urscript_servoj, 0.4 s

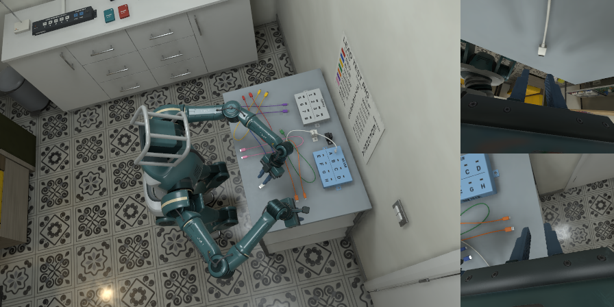R joints 116 67 -99 100 -91 81 34, 521 -358 169, 43 0 -90, -1 -100 -1, 25. L joints 93 -9 -95 49 -46 95 80, 410 -132 75, -58 -24 -78, 37 -93 2, 29. Torso joints 255. Base. Camera 402 -697 1699, -6 41 -91, 97 -20 -16
servoj([2.0221, 1.1657, -1.7336, 1.7503, -1.5945, 1.4118, 0.5948]) # right
rq_move(197) # right
servoj([1.6265, -0.1571, -1.6565, 0.8506, -0.7946, 1.6526, 1.3894]) # left
rq_move(187) # left
set_torso([0.255])
set_base([0.000, 0.000, 0.0000])

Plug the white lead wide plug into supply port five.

servoj([2.0217, 1.1661, -1.7336, 1.7501, -1.5941, 1.4109, 0.5941]) # right
servoj([1.5744, -0.2124, -1.6734, 0.7685, -0.8013, 1.6486, 1.3676]) # left
set_base([0.000, 0.000, 0.0001])
